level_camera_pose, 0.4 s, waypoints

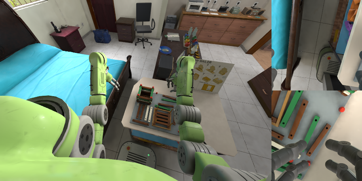R 300 599 448, 0 100 0, -25 0 97, 27, tips 18 -22 147, 18 21 146, -18 21 146, -18 -22 146. L -213 569 442, 0 100 0, 100 0 -9, 126, tips 18 74 147, 18 -74 147, -18 -74 147, -18 74 147. Base. Camera 784, 0 81 58, 100 0 0
R575650362500600500475500597027t500500500i500500500m500500500r500500500 L447642360500600500600500491126t500500500i500500500m500500500r500500500 B500500500

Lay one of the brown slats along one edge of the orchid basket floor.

R577672366500600500520500598028 L447642361
